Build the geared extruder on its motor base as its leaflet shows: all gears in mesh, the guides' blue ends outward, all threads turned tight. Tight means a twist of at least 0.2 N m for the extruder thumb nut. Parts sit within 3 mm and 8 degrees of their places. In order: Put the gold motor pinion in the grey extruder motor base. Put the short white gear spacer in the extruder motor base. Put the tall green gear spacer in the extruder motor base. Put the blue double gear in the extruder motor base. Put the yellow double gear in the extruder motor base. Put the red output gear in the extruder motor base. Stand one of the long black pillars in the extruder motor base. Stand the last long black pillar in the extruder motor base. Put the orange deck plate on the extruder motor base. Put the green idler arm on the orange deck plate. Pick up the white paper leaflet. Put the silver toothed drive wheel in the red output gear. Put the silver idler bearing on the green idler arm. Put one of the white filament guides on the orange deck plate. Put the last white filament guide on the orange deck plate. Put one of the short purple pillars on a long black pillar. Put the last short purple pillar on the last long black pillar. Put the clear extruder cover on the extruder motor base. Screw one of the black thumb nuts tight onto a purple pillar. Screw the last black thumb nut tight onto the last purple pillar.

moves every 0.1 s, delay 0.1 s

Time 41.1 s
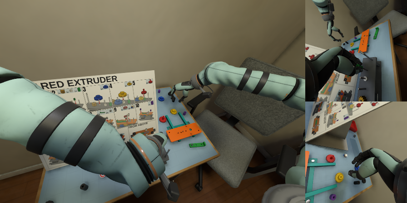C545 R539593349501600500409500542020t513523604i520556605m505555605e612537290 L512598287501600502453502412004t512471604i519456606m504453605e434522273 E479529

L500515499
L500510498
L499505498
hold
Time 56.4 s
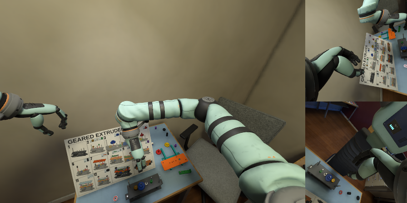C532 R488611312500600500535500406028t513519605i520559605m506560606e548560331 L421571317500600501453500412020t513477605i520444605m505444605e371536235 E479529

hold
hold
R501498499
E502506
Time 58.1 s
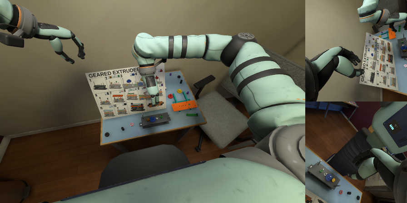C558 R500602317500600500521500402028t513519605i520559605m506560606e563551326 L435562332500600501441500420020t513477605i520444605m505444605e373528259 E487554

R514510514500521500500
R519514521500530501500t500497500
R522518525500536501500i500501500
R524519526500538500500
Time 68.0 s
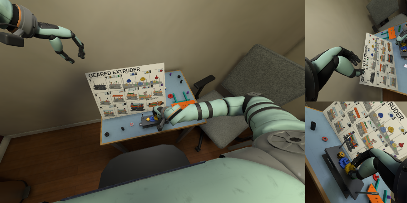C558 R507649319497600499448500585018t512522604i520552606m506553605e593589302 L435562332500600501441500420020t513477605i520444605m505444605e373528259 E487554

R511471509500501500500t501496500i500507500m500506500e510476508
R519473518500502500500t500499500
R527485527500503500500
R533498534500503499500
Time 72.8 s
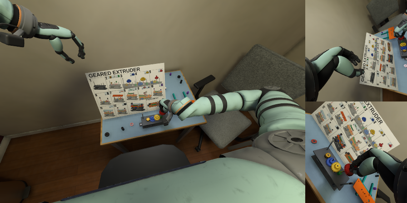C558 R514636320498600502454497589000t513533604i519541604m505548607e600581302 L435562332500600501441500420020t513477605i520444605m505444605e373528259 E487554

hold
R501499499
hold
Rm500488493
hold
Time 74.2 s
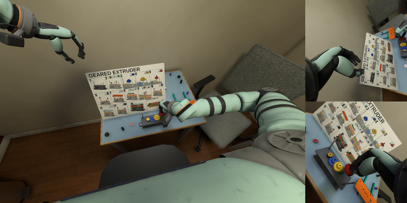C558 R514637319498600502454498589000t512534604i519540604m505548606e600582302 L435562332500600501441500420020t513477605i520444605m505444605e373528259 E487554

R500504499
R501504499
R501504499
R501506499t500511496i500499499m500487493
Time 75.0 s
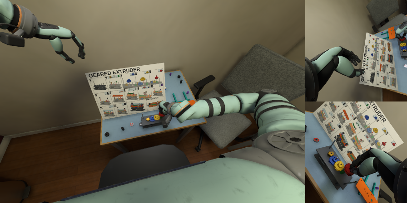C558 R514639319498600502454498589000t511533604i519539603m506549606e600583301 L435562332500600500441500420020t513477605i520444605m505444605e373528259 E487554

hold
Ri500503502
R500497499
R500494500
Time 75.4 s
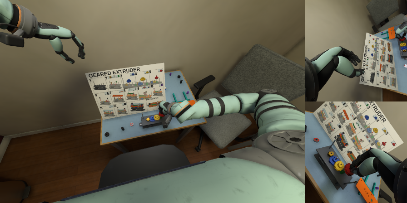C558 R514639319498600502454498589000t511533604i519539604m507550606e600583301 L435562332500600501441501420020t513477605i520444605m505444605e373528259 E487554

R500493500
Rt502511496i500500499m498485492
hold
Ri500502500
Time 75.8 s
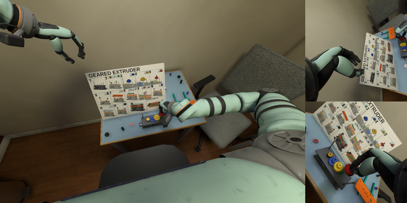C558 R514637319498600502454498589000t511532604i519539604m508549606e600583301 L435562332500600501441500420020t513477605i520444605m505444605e373528259 E487554

hold
hold
R500500499
R499501499t503513495i501502501m495484491
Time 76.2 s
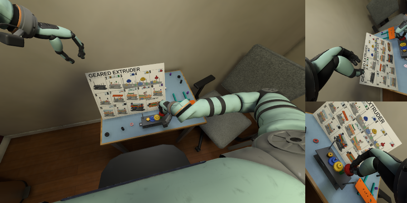C558 R514637319498600502454498589000t511532604i519540604m509549606e600583301 L435562332500600501441500420020t513477605i520444605m505444605e373528259 E487554

R500503499
R500504499
R500504499
R501504499
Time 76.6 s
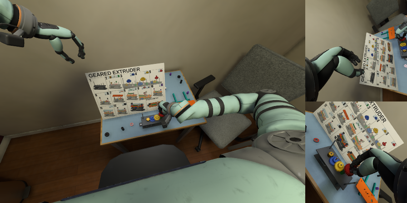C558 R513639319498600502454498589001t512531604i520541604m508548605e599584301 L435562332500600501441500420020t513477605i520444605m505444605e373528259 E487554

R500498499
Rt503515495m496486493
hold
hold
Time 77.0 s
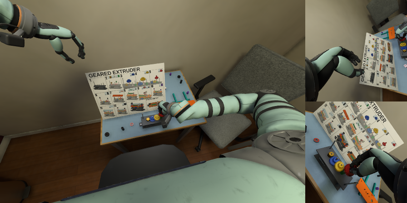C558 R513639319498600502454498589001t513531604i521542605m506547605e599584301 L435562332500600500441500420020t513477605i520444605m505444605e373528259 E487554

R501499499
Rt499512495i498497499
R501498499
R501495499t496511495i498495498m500489494
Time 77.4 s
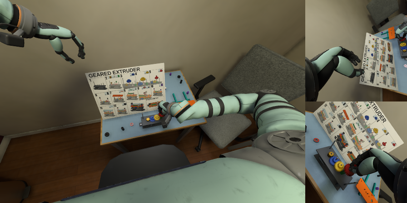C558 R513639319498600502454498589000t517534604i521545606m504546605e599584301 L435562332500600501441500420020t513477605i520444605m505444605e373528259 E487554

R500493499
R500495499t494510496i498493497
hold
Rt493506498i498495498m499492496
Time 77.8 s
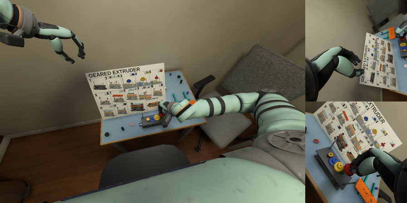C558 R513637319498600502454498589000t517533604i521545606m505545605e599583301 L435562332500600501441500420020t513477605i520444605m505444605e373528259 E487554

hold
R501499499502500500500
R502500499509500502500i499496499
R502501498513500504500
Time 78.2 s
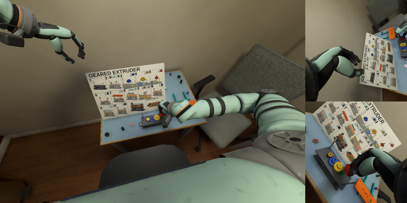C558 R514637319497600508454492588000t514532604i520544605m504546605e600585299 L435562332500600501441500420020t513477605i520444605m505444605e373528259 E487554

R502502498509500503500t496509496
R501504499t496508497
R500505499t496508497i499498499
R500504499
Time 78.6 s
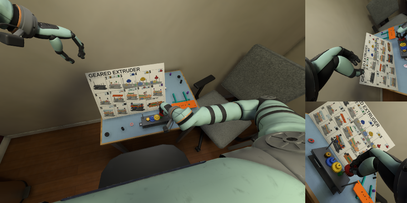C558 R514639320494599516454483587000t513531604i520543605m504546605e601587297 L435562332500600501441500420020t513477605i520444605m505444605e373528259 E487554

R500505499t496509496
R500498499t497511496i499496499m501491495
Rt498512496m501490495
hold
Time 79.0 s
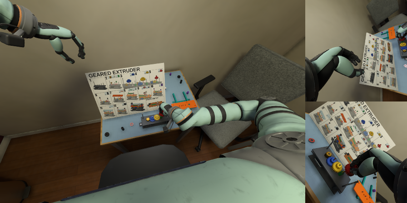C558 R514639320494599516454484587001t512531604i520543605m504546605e601588296 L435562332500600501441500420020t513477605i520444605m505444605e373528259 E487554

Ri499496498
Rt499513495
hold
Rt500510496i499500500m499491495
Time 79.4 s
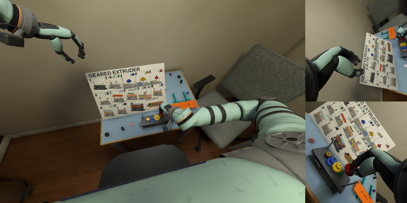C558 R514639319494599515454484587001t511531604i520542605m506546605e601588296 L435562332500600501441500420020t513477605i520444605m505444605e373528259 E487554

R500496499t500509497
R500493499
hold
hold
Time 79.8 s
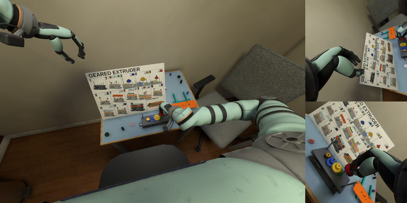C558 R514638319494599515454484587002t511530604i520543605m506546605e601587296 L435562332500600501441500420020t513477605i520444605m505444605e373528259 E487554

hold
R499500500498500497500
R498501501495500495500
R498501500t501510497i500498499
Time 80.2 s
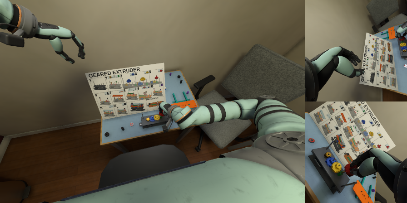C558 R513638320497599513454487588002t511530604i520543605m506546605e600587297 L435562332500600501441500420020t513477605i520444605m505444605e373528259 E487554

R500501499
hold
R501499499
hold
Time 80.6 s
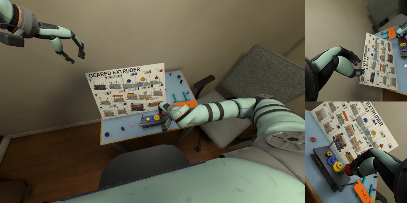C558 R513639319499599511454490588002t512530604i521543605m506546605e599587298 L435562332500600501441500420020t513477605i520444605m505444605e373528259 E487554

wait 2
R500499499
R500500499
hold
R500500499
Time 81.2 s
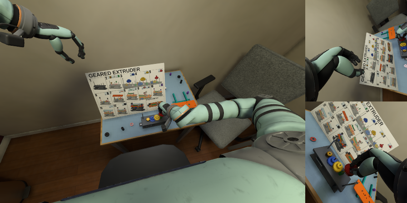C558 R513639320499599511454490588002t512530604i521543605m506546605e599588298 L435562332500600501441500420020t513477605i520444605m505444605e373528259 E487554

R500500500
R501500500t502510497
R501500499
R500500499
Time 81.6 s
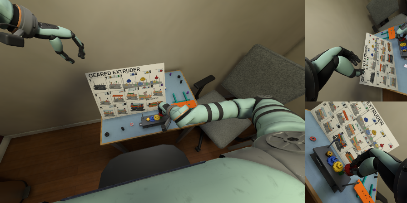C558 R513640320499599511454490588002t512530604i521543605m506546605e599588298 L435562332500600501441500420020t513477605i520444605m505444605e373528259 E487554

R500500499
R500500499
R500500499
R500500499
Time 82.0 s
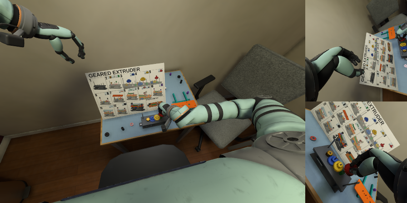C558 R513640320499599511454490588002t513531604i521544605m506546605e599588298 L435562332500600501441500420020t513477605i520444605m505444605e373528259 E487554

R500500499
R500500500
R501500500
R501500499
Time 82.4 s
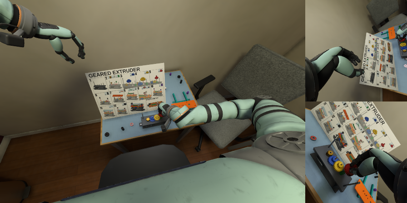C558 R513641320499599511454490588002t513531604i521544605m506546605e599588298 L435562332500600501441500420020t513477605i520444605m505444605e373528259 E487554

R500501499
hold
R500500500t499510497i498496499m499492496
hold
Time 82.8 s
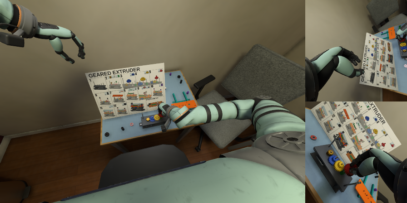C558 R513642320499599511454490588002t514531604i521544605m506546605e599589298 L435562332500600501441500420020t513477605i520444605m505444605e373528259 E487554

R500500499
hold
hold
R501500500
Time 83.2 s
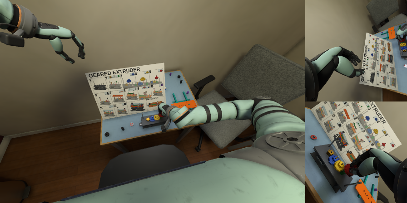C558 R513642320499599511454490588002t513530604i520544606m505545605e599589298 L435562332500600501441500420020t513477605i520444605m505444605e373528259 E487554

Rt499510496
R500500500t499511496
Rt499513495i499495498
Rt499515495i498494498m500492496
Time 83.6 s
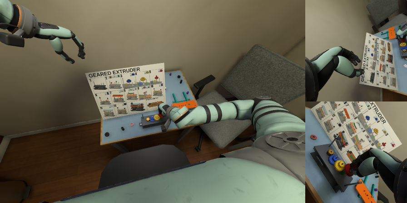C558 R513643320499599511454490588001t513530604i520544606m505545605e599589298 L435562332500600501441501420020t513477605i520444605m505444605e373528259 E487554

R501500500t499515494
hold
Ri498494497m499491495
hold
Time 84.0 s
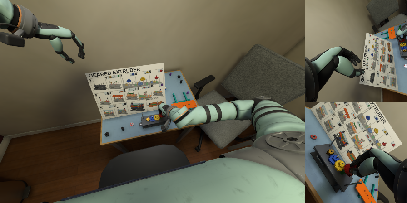C558 R513643320499599511454490588001t513530604i520543606m505545605e599589298 L435562332500600501441500420020t513477605i520444605m505444605e373528259 E487554

R500500500
hold
hold
hold
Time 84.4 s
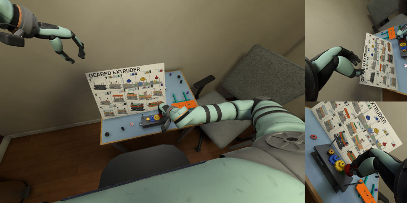C558 R513643320499599511454490588001t513530604i520543605m504545605e599589298 L435562332500600501441501420020t513477605i520444605m505444605e373528259 E487554

R501500500
hold
hold
R500500500
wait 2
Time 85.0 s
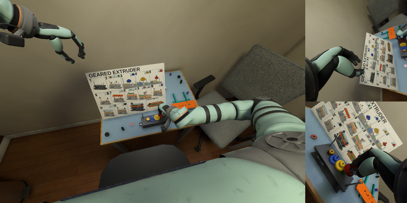C558 R513643320499599511454490588001t513530604i520543605m504545605e599589297 L435562332500600501441501420020t513477605i520444605m505444605e373528259 E487554

hold
R501500500
hold
hold
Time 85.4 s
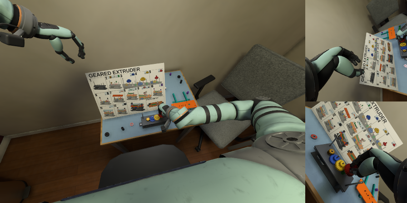C558 R513644320498599511454490588001t513530604i520543605m504545605e599589297 L435562332500600501441500420020t513477605i520444605m505444605e373528259 E487554

Rt498515495m500492496
R500500501
hold
hold
hold
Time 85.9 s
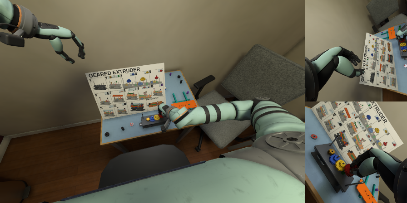C558 R513644320498599511454490588001t511530604i520542605m504545605e599590297 L435562332500600501441501420020t513477605i520444605m505444605e373528259 E487554

R501500500
hold
hold
R501500501
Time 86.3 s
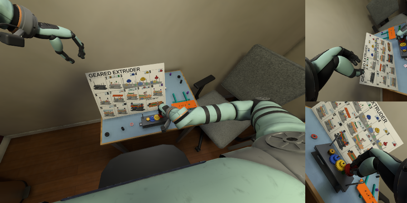C558 R513644320498599511454490588001t511530604i519542605m504545605e599590297 L435562332500600501441500420020t513477605i520444605m505444605e373528259 E487554

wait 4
R501500501
Rt501516494
R501500500
R501500500
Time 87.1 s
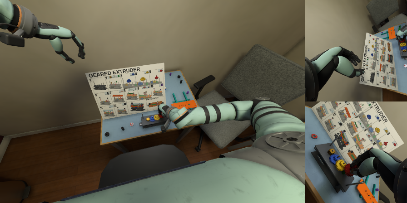C558 R513644320498599511454490588001t511530604i519542605m504545605e599590297 L435562332500600501441501420020t513477605i520444605m505444605e373528260 E487554

R501501500
hold
R501500499
R501501499
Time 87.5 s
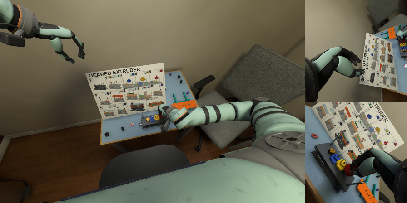C558 R513645320498599511454490588001t511530604i519542605m504545605e599590297 L435562332500600501441500420020t513477605i520444605m505444605e373528259 E487554

R500501500
R500500500
hold
R500500499
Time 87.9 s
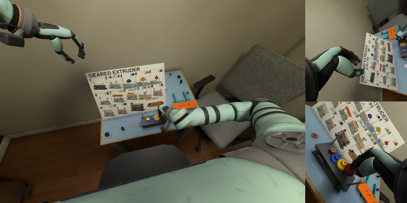C558 R513646320499599511454490588001t511530604i520543605m504545605e598590297 L435562332500600501441500420020t513477605i520444605m505444605e373528259 E487554

R500501499
hold
R500501500
R501501500
hold
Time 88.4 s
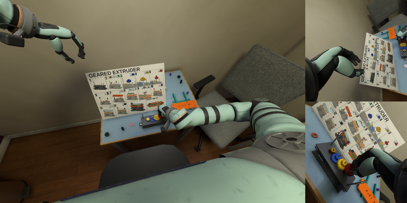C558 R513646320498599511454489588001t511531604i520543605m504545605e598591297 L435562332500600501441501420020t513477605i520444605m505444605e373528259 E487554

R500500500
hold
R501500499
R500499499
R500499500
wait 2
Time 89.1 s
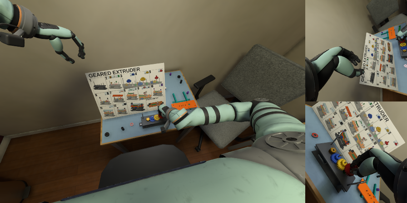C558 R513646320499599511454490588001t511531604i520543605m504545605e598591297 L435562332500600501441500420020t513477605i520444605m505444605e373528259 E487554

hold
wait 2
R500499500500497500500
R501500499500491500500
R501500499500487500500
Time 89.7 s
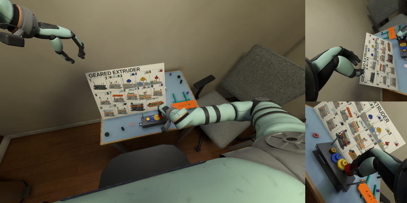C558 R513646320498599511450490586001t511531604i520543605m504545605e599590297 L435562332500600501441500420020t513477605i520444605m505444605e373528259 E487554

R501501500500485500500
R501501500500484500500
R501499499500485500500
R501500500500488500500
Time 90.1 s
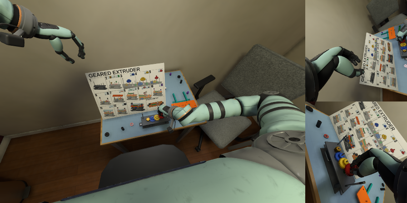C558 R513647320496599510430490571001t511531604i520543605m504545605e603582299 L435562332500600501441500420020t513477605i520444605m505444605e373528259 E487554

R500502500500494500500
R500502499
R500501499
Rt500513495i499495498m501493496
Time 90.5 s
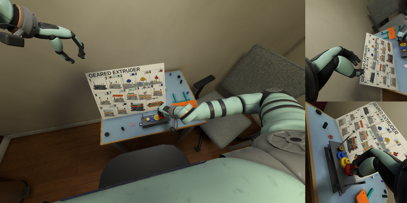C558 R513648320495599510427490567001t512531604i520543605m504545605e603581300 L435562332500600501441500420020t513477605i520444605m505444605e373528259 E487554

Rt500510497i499497499m501494497
hold
hold
hold
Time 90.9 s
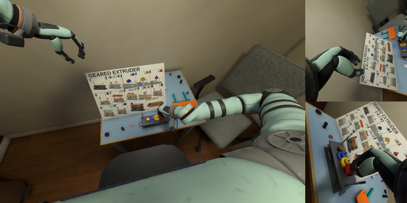C558 R513648320495599510427490567002t512530604i520544605m506546605e603581300 L435562332500600501441500420020t513477605i520444605m505444605e373528259 E487554

R500500499t500506498i500498499m500496498
Rt500501500i500499500m500499500
Rt500499500i500501500m500501500
R500498499t500498500i500502500m500502500
Rt500498500i500503500m500502500
R500497500t500497500i500503500m500503500
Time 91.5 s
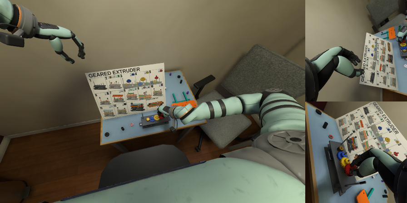C558 R513648319495599510427490567006t512528605i520545605m506548606e603581300 L435562332500600501441500420020t513477605i520444605m505444605e373528259 E487554

R500487500498500499500t500494500i500510500m500507500e499487509
R500476500496500498500t501495500
R500474500494500497500t501498500i500507500m500504500
R500477500493500497500
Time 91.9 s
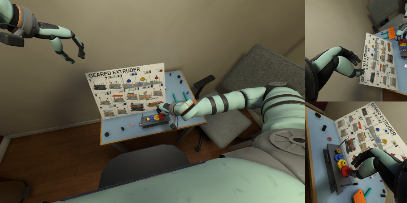C558 R513641320497600506426494568018t512523605i520553605m506555606e602576303 L435562332500600501441500420020t513477605i520444605m505444605e373528259 E487554

R500486499495500498500
R500494499
hold
hold
